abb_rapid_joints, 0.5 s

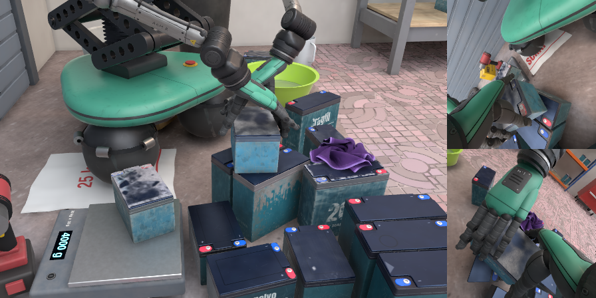R joints 42 32 -50 80 53 -36 -30, 495 -110 259, -8 -2 -100, 58 81 -7, 96, tips 13 -24 118, 23 119 118, 4 113 125, -13 111 120, -37 122 87. L joints 53 12 -59 64 -119 60 70, 461 -17 254, 27 -7 -96, 70 70 14, 96, tips 14 -19 126, 26 -142 99, 4 -133 116, -14 -133 109, -37 -121 88. Torso joints 5. Camera 936 -777 671, -53 68 -50, 78 62 1
T_ROB_R: MoveAbsJ [42.3,32.2,-50.2,79.5,53.2,-35.7,-30.3], vmax, fine, tool0;
T_ROB_R: g_MoveTo 96.0;
T_ROB_R: Set_thumb [12.5,-24.1,117.9];
T_ROB_R: Set_index [23.0,119.0,118.1];
T_ROB_R: Set_middle [4.3,113.3,124.7];
T_ROB_R: Set_ring [-13.3,110.9,120.0];
T_ROB_R: Set_little [-37.2,122.0,87.1];
T_ROB_L: MoveAbsJ [52.8,12.4,-59.0,64.2,-118.9,60.3,69.5], vmax, fine, tool0;
T_ROB_L: g_MoveTo 96.0;
T_ROB_L: Set_thumb [14.2,-18.7,126.2];
T_ROB_L: Set_index [26.2,-142.4,98.7];
T_ROB_L: Set_middle [3.8,-133.4,116.1];
T_ROB_L: Set_ring [-14.2,-133.4,108.6];
T_ROB_L: Set_little [-36.8,-120.9,88.0];
Set_torso [5.4];

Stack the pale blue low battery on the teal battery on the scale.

T_ROB_R: MoveAbsJ [42.3,32.1,-50.2,79.3,53.0,-35.8,-30.2], vmax, fine, tool0;
T_ROB_R: Set_thumb [12.4,-24.4,117.8];
T_ROB_R: Set_index [23.0,126.7,113.0];
T_ROB_R: Set_middle [4.3,113.9,124.8];
T_ROB_R: Set_ring [-13.4,111.0,119.9];
T_ROB_R: Set_little [-36.8,121.7,87.9];
T_ROB_L: MoveAbsJ [52.8,12.6,-58.2,63.9,-118.3,60.0,69.7], vmax, fine, tool0;
T_ROB_L: Set_thumb [1.8,-1.7,123.9];
T_ROB_L: Set_index [26.2,-140.3,100.8];
T_ROB_L: Set_middle [2.3,-120.7,122.7];
T_ROB_L: Set_ring [-15.3,-121.3,115.9];
T_ROB_L: Set_little [-36.7,-120.9,87.9];
